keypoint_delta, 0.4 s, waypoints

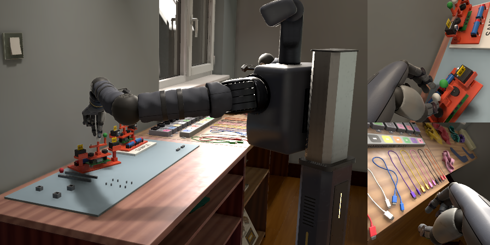R 378 340 2174, 9 100 2, -9 -1 100, 13, tips 15 27 124, 15 66 126, 7 44 74, -10 40 66, -22 39 60. L -328 407 1677, -1 100 -1, 45 0 -90, 22, tips 15 -29 124, 24 -65 125, 7 -65 125, -10 -40 65, -22 -40 58. Base. Camera 551, 0 21 98, 100 -2 0

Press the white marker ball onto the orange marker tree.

R500500500500500505500500496t500500500i500500500m500500500r500500500l500500500 L500500500497500508504500494t500496500i500505500m500505500r500500500l500501502
